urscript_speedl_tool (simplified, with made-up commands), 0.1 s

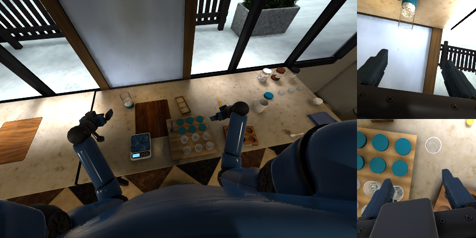R 255 693 470, -18 88 44, 88 -6 47, 86. L -422 582 408, -15 53 83, -98 0 -18, 94. Base. Head -10 57. Camera 894, 0 84 54, 100 0 0

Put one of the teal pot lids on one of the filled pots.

right: speedl(in_tool([-0.008, -0.065, 0.130, 0.17, -0.49, -0.46]), a=5)
right: rq_move(33)
left: speedl(in_tool([0.000, 0.000, 0.000, 0.00, 0.00, 0.00]), a=5)
left: rq_move(0)
set_base([0.000, 0.000, 0.00])
set_head([0.00, 0.00])
